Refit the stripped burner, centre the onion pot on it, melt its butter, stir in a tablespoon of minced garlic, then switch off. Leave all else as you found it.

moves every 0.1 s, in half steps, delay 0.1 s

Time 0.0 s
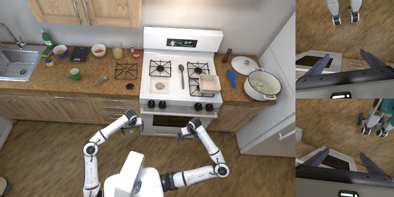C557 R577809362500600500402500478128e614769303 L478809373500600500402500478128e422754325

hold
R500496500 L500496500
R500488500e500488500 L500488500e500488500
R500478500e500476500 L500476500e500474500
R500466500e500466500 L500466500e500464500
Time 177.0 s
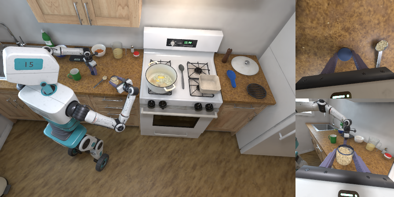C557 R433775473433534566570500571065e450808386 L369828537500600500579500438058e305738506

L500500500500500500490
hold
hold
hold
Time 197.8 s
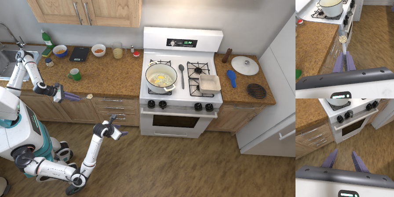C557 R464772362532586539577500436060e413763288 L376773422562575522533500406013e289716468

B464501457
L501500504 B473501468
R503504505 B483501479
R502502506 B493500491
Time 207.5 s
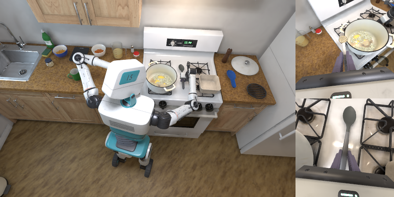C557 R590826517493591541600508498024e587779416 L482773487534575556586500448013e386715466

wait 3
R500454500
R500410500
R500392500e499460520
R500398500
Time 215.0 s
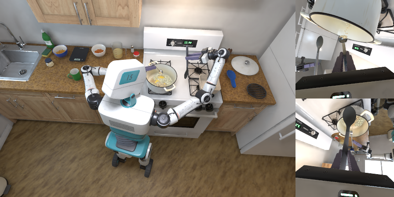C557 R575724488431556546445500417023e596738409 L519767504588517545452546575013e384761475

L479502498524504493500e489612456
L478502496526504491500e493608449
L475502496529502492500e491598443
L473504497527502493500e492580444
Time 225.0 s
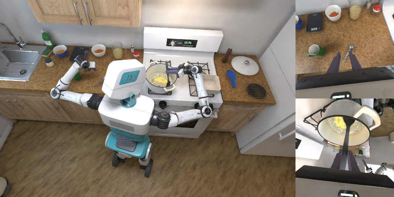C557 R543764491431556546445500417023e603763395 L387776499500586550600500499036e340763427

R533500577
R519502597
R495502599
R473500597
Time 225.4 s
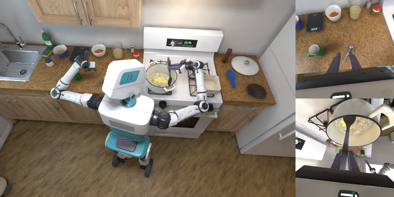C557 R547765504430556545446499416023e598762408 L387776499500586550600500499036e340763427

R457500592
R438500578
R422500563
R410500539
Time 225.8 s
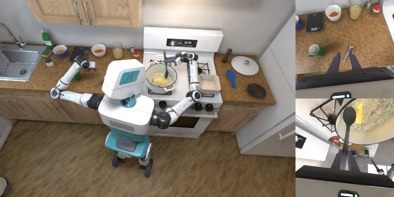C557 R538765524430556545445499416023e585758425 L387776499500586550600500499036e340763427

R401498516
R403498491
R408498470
R420498446
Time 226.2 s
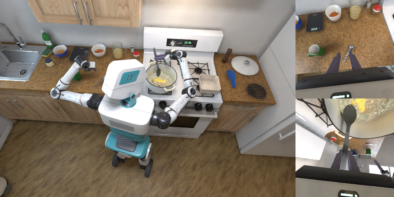C557 R520765529431557546445500417023e579758430 L387776499500586550600500499036e340763427

R435500426e524522475
R459500411
R481500403
R507500402
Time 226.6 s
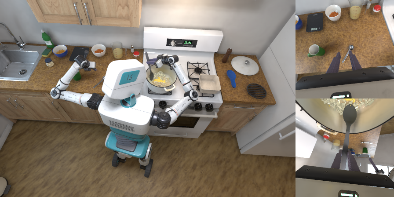C557 R503765513431556547444501417023e585762425 L387776499501587550600500499036e340763427

R529500406
R553498416
R569500429
R585500450
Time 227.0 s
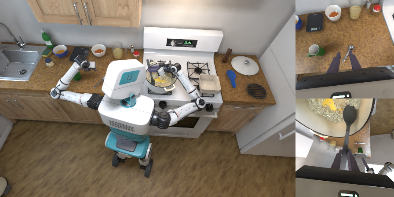C557 R508765493431555547444501417023e596763410 L387776499501587550600500499036e340763427

R596500473
R603500496
R601500514
R595498533
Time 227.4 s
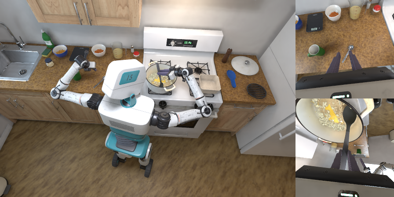C557 R529765486430555546445500417023e603764395 L387776499501586550600500499036e340763427

R579500549
R537502569
R491504580
R449504573
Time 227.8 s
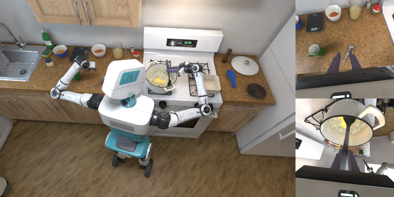C557 R545765496430555545446499416023e601763401 L387776499500586550600500499036e340763427

R422500560
R411498554
R409500552
R410500549
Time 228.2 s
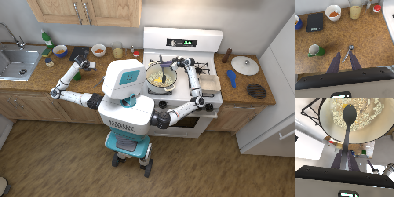C557 R530765511431556545445500416023e593762415 L387776499500586550600500499036e340763427

R411498541
R420496515
R439496487
R492498457
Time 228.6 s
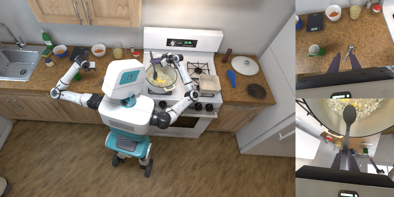C557 R511765519431556546445500417023e584761426 L387776499500587550600500499036e340763427

R547502435
R575500430
R581500435
R582500439
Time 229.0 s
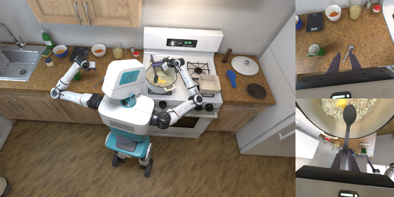C557 R514765509431555547444501417023e592763416 L387776499501587550600500499036e340763427

R585500444
R592500450
R589496466
R566498514
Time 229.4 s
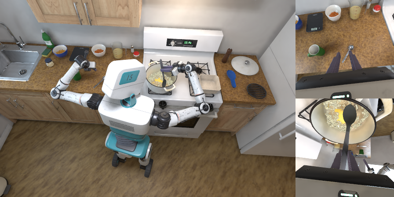C557 R535765494431556546445500417023e601764400 L387776499501586550600500499036e340763427

R534502559
R491504585
R459502588
R439500580
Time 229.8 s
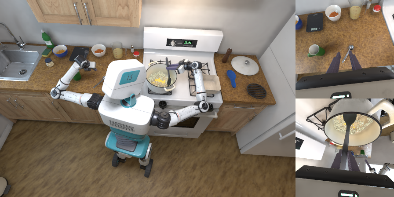C557 R543765504430556545446499416023e598763407 L387776499500586550600500499036e340763427

R425500570
R416500557
R409498545
R404496527
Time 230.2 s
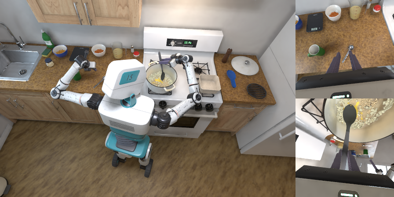C557 R528765519431556545445500416023e588760422 L387776499500586550600500499036e340763427

R404496507
R422498470
R448498437
R493500417
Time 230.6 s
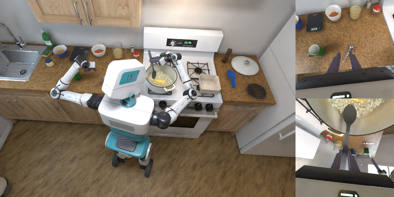C557 R510765522431556546445500417023e583760428 L387776499500587550600500499036e340763427

R531502412
R560502418
R574502428
R583500441
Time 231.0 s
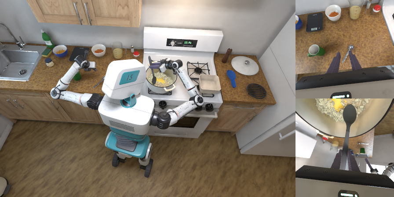C557 R512765502431555547444501417023e594763414 L387776499501587550600500499036e340763427

R590498451
R596498466
R590492482
R549468507
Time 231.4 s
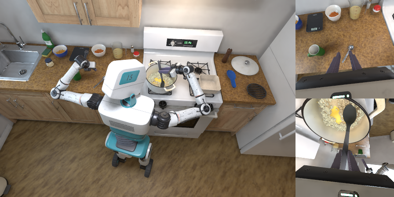C557 R529765492431556546445500417023e602763398 L387776499501586550600500499036e340763427

R501444526
R475434535
R473430534
R483420532
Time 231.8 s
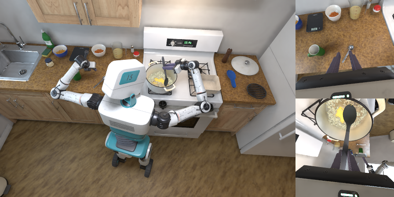C557 R536757494431556545445500416023e600758404 L387776499500586550600500499036e340763427

R494408529
R502400528
R512402524
R539420509
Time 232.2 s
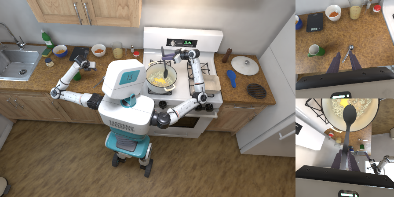C557 R533735501431556545445500416023e593747416 L387776499500586550600500499036e340763427

R568444496
R590470482
R600490475
R604498473
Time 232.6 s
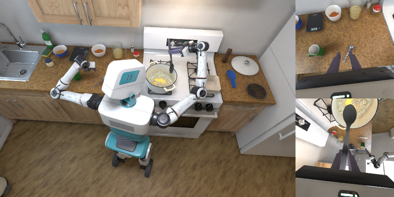C557 R547722501431556546445500416023e590737417 L387776499500586550600500499036e340763427

R595498474
R556498482
hold
R500500500
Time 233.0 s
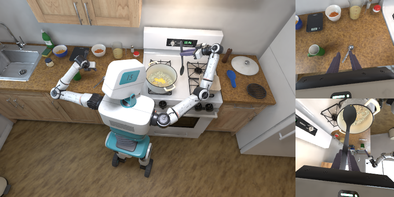C557 R566721495430555546445500416023e593735413 L387776499500586550600500499036e340763427

hold
hold
hold
R498500501
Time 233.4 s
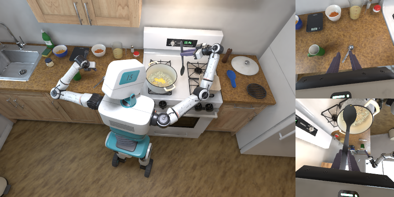C557 R566721495431556546445500417023e593735413 L387776499500586550600500499036e340763427

hold
hold
hold
hold
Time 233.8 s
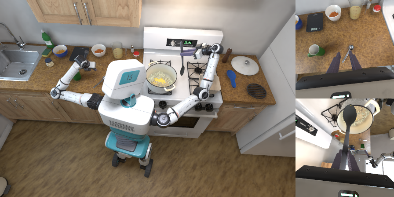C557 R566721496431556546445500417023e593735413 L387776499500586550600500499036e340763427

R457504508
R411510516
R393512519
R398514516
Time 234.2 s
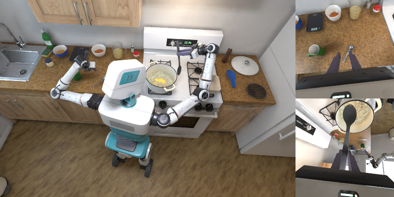C557 R559722497431556546445500417023e593737414 L387776499500586550600500499036e340763427

R412530511
R430548505e503540505
R472568495
R513584484
